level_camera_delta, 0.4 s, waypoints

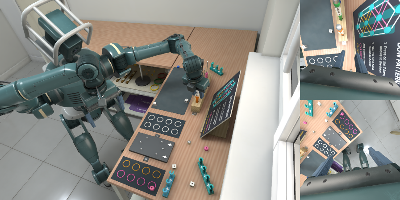R -225 537 503, 0 100 0, -81 0 -59, 110. L 136 693 729, 17 97 19, 75 0 -66, 30. Base. Camera 1638, -9 69 72, 99 13 0

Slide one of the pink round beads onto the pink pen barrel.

R500500500500500500500 L476552353510475492500 B500500500
